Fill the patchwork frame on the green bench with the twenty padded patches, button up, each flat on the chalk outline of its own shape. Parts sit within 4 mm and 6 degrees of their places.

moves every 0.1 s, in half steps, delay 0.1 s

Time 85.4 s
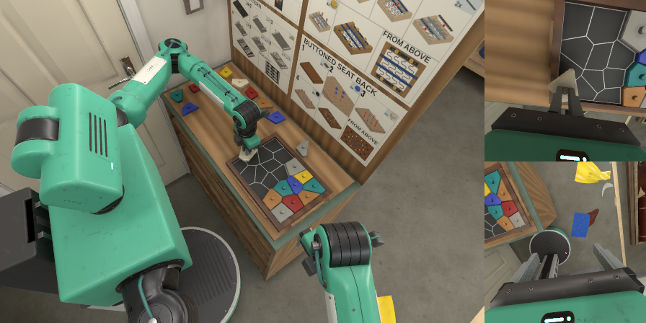C560 R539673277499600500544500410110e539644188 L502723389499600500558501418013e434662456

L605500449502422499500e606512450
L601504451500424500500
L592508456502432499500
L568514467500448497500
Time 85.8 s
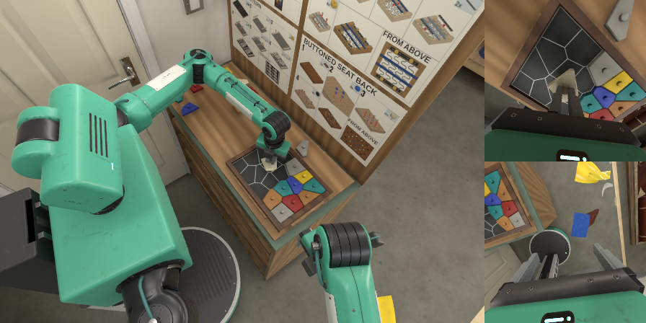C560 R539673277499600500544500410110e539645188 L525724379498600501592502462013e456665446

L542514480500466497500
L518510494499484498500
L504502499
hold
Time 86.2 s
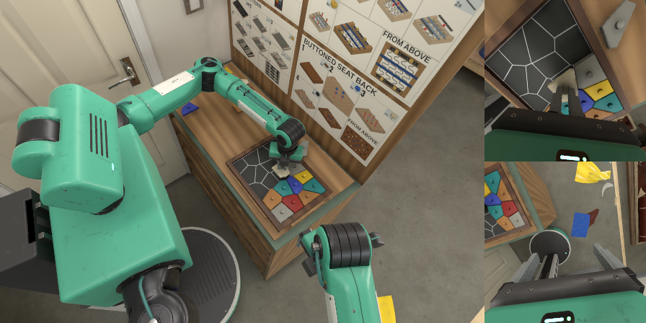C560 R539673277499600500544500410110e539644188 L533726375499600501598501482013e466668439

hold
L497510502
L497524502
L498530501
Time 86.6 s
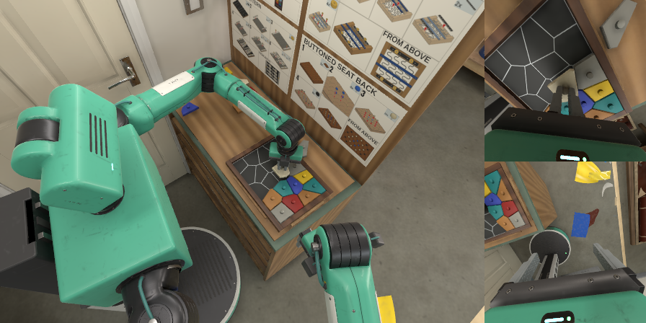C560 R539673277499600500544500410110e539644188 L533728375499600501598501482013e465669439

L497530500
L497524500
L498516501502498499514
L498506501
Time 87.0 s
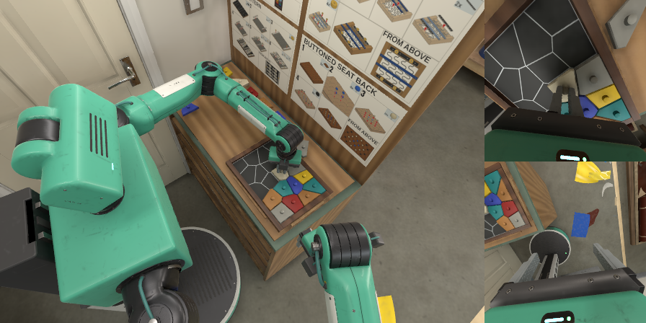C560 R539673277499600500544500410110e539645188 L533734375499600501598501482013e465672438

L497500500500500500500
hold
L497494500
L496474501
L495452504e502472506
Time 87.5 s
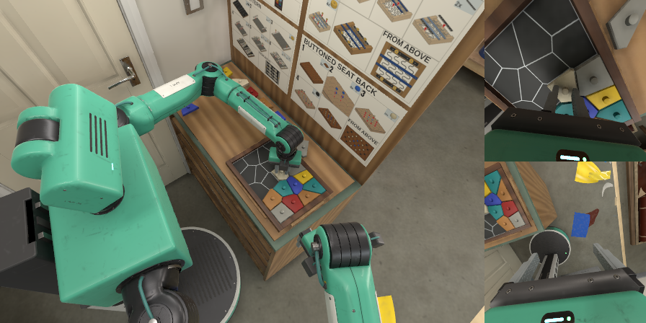C560 R539673277499600500544500410110e539645188 L533734375499600501598501482027e465672438

L491448517
L484460538
L472476568
L460488598
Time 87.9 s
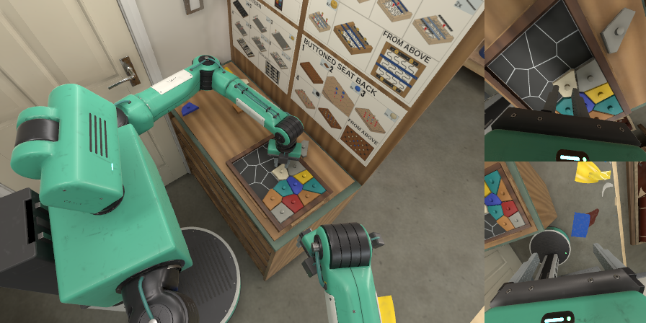C560 R539673277499600500544500410110e539644188 L532725378499600501598501482027e463667441

L452496614e412486553
L450498618e409484549
L450498618e406488543
L450498618e410490535
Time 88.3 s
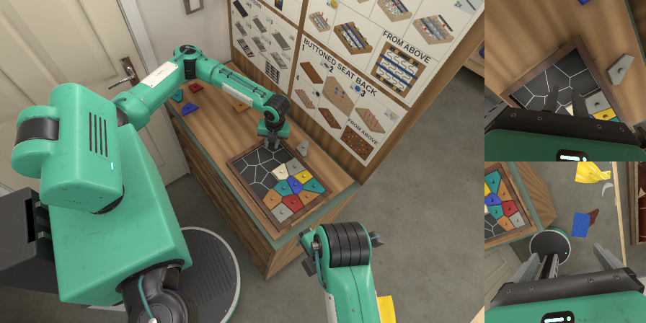C560 R539673277499600500544500410110e539644188 L523723401499600501598501482027e445664452

L453498618e414486529
L451498619e419486523
L450500618e422488518
L451498617e429490513
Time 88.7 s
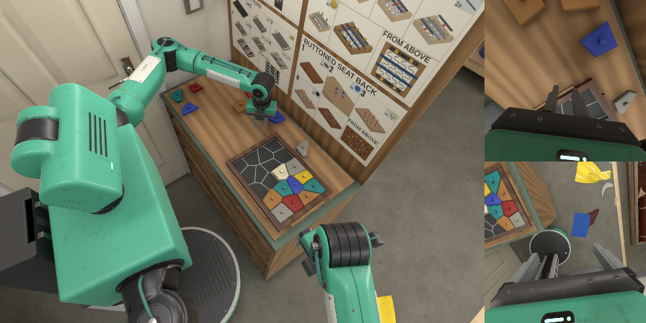C560 R539673277499600500544500410110e539644188 L513723426499600500598501482027e425661458

L451498617e436488509
L450498618
L451498617
L451498617
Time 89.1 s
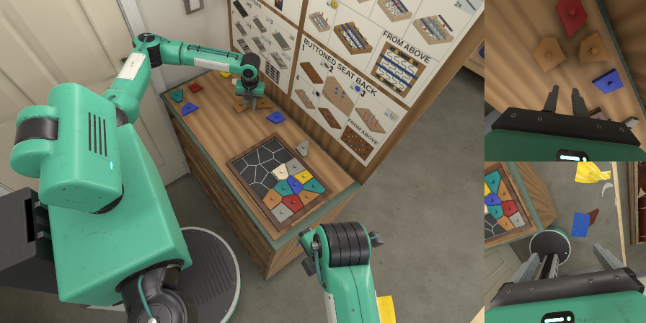C560 R539673277499600500544500410110e539644188 L502723452499600500598501482027e410659461

L453498618502500499500
L450498618
L451498617e483490501
L451498617
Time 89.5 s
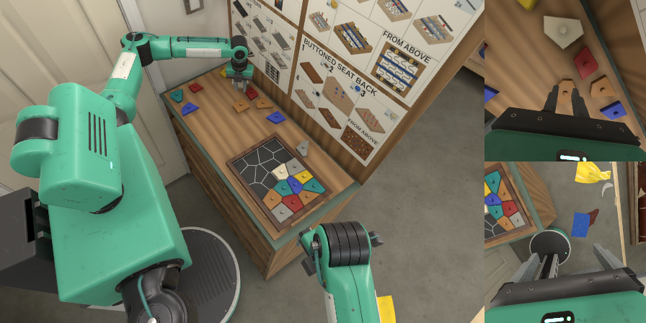C560 R539673277499600500544500410110e539644188 L493724477500600500598500482027e401658461

L451498617
L450504615
L453512613
L459522603
